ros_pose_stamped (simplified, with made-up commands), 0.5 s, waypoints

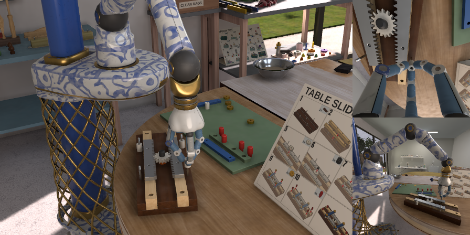R 499 -339 852, 0 -1 -100, 99 14 -1, 12, tips 0 -14 146, 12 7 146, -12 7 146. Base. Camera 937 -1207 1426, -43 80 -42, 89 45 -4
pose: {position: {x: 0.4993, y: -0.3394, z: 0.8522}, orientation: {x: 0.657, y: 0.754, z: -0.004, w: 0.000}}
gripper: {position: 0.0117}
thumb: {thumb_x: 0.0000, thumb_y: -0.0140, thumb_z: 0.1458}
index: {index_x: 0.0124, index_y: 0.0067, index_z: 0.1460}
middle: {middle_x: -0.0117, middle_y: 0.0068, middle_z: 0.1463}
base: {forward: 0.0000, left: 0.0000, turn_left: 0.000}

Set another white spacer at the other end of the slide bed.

pose: {position: {x: 0.4993, y: -0.3395, z: 0.8403}, orientation: {x: 0.657, y: 0.754, z: 0.003, w: 0.000}}
gripper: {position: 0.0000}
thumb: {thumb_x: 0.0000, thumb_y: -0.0098, thumb_z: 0.1438}
index: {index_x: 0.0050, index_y: 0.0025, index_z: 0.1425}
middle: {middle_x: -0.0054, middle_y: 0.0044, middle_z: 0.1432}
